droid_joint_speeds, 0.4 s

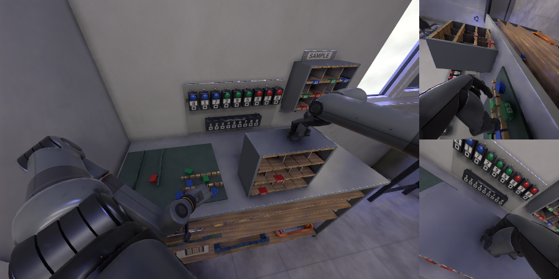R joints 100 31 -89 65 104 -57 14, 688 35 280, -14 -7 -99, 76 64 -16, 0, tips 37 64 100, 25 43 64, 6 40 65, -13 37 59. L joints 3 90 -71 139 -39 -68 70, 365 295 70, 39 56 -73, -89 45 -13, 29, tips 17 -15 124, 26 -77 125, 6 -44 75, -13 -40 67. Torso joints 726. Base. Head 37 38. Camera 111 50 644, 64 47 -61, 60 -80 0

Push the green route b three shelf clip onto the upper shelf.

[0.00, 0.00, 0.00, 0.00, 0.00, 0.00, 0.00, 1.00, 0.000, 0.000, 0.000, 0.000, 0.002, 0.000, 0.000, 0.000, 0.000, 0.000, 0.000, 0.000, -0.01, -0.03, -0.01, -0.02, -0.02, 0.00, 0.00, 0.70, 0.000, 0.000, 0.000, 0.000, 0.000, 0.000, 0.000, 0.000, 0.000, 0.000, 0.000, 0.000, 0.000, 0.000, 0.000, 0.000, 0.00, 0.00]
